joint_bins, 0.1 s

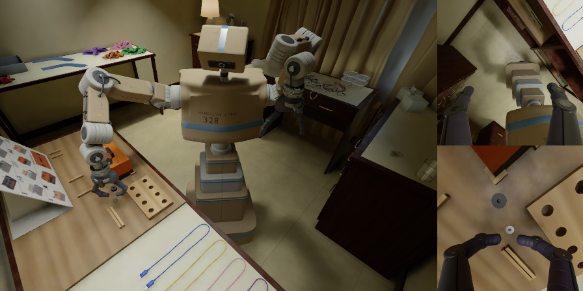R joints -39 135 17 94 -53 29 38, 397 -477 840, 0 0 -100, 0 100 0, 24, tips 0 -22 129, 0 18 130. L joints 160 2 -132 77 -84 71 -129, 371 173 1114, 0 0 -100, 0 -100 0, 126, tips 0 75 146, 0 -74 147. Torso joints 381. Base. Camera 965 -116 1556, -77 8 -64, 9 100 2

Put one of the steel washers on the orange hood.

128 128 128 128 128 128 128 52 128 128 128 128 128 128 128 128 128 128 128 128 128 255 128 128 128 128 128 128 128 128 128 128
